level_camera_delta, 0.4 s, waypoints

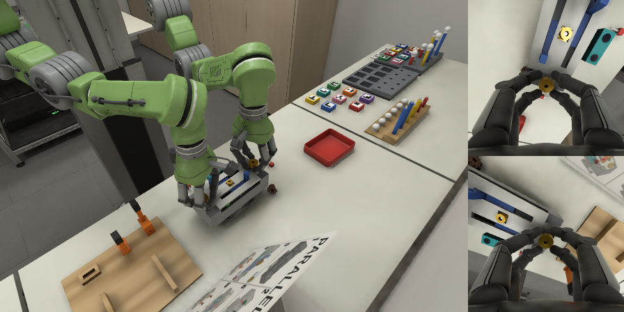R -98 481 367, 0 100 0, -34 0 -94, 11, tips 18 -14 146, 18 14 146, -18 14 147, -18 -14 146. L 23 482 474, 0 100 0, -86 0 51, 12, tips 18 14 147, 18 -14 147, -18 -14 146, -18 14 147. Base. Camera 582, -4 69 72, 100 6 0

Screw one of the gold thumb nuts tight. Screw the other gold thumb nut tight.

R500500500500500500489t500506500i500494500m500494500r500506500 L500500499500500500488t500493500i500507500m500505500r500494500 B501500499
